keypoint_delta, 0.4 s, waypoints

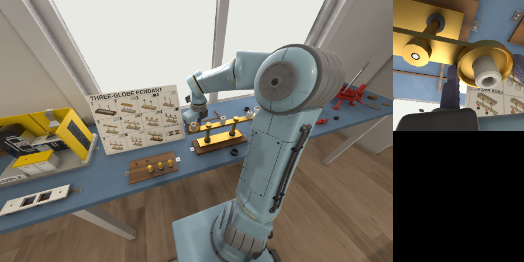R 8 407 478, 0 100 1, -72 1 -69, 61. Base. Camera 1429, 0 69 72, 100 0 0

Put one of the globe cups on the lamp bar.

R500504501508500504492500492
